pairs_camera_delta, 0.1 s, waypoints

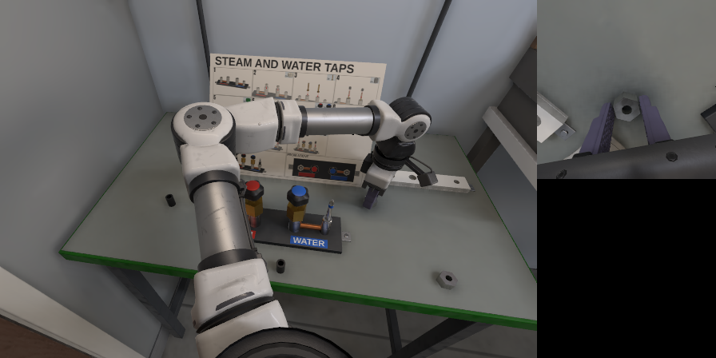R 252 47 646, 0 70 72, -59 57 -56, 33. Base. Head 8 46. Camera 516, 0 -70 -72

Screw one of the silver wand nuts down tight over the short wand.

position x=+0 y=-1 z=-1 rotation rx=+0.1 ry=-0.1 rz=-0.1 grip=-11 | base forward=+0 left=+0 turn_left=+0.0 | head pan=-0.2 tilt=+0.0
